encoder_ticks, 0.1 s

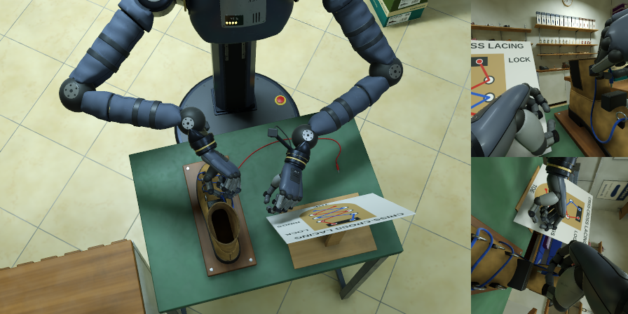R joints 62 49 -76 121 18 -53 -3, 580 -126 160, 77 -26 -58, 33 94 1, 0, tips 17 37 106, 19 53 108, 7 45 63, -10 42 56, -22 42 51. L joints 42 33 -71 101 -23 -32 113, 594 -6 87, 42 -65 -64, -85 -5 -52, 6, tips 18 -32 107, 18 -62 108, 6 -43 74, -10 -40 66, -21 -39 60. Torso joints 703. Base. Camera 1085 -153 1589, -40 5 -92, 14 99 -1
2754,2601,1179,3424,2249,1441,2017,0,17,37,106,19,53,108,7,45,63,-10,42,56,-22,42,51,2526,2428,1244,3195,1789,1680,3329,6,18,-32,107,18,-62,108,6,-43,74,-10,-40,66,-21,-39,60,703,0,0,2048

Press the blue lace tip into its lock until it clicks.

2747,2600,1178,3417,2241,1449,2017,0,20,52,97,22,38,98,7,45,63,-11,42,56,-21,42,51,2522,2417,1248,3173,1779,1698,3332,6,18,-32,106,18,-62,108,6,-43,74,-10,-40,66,-21,-39,60,703,0,0,2048
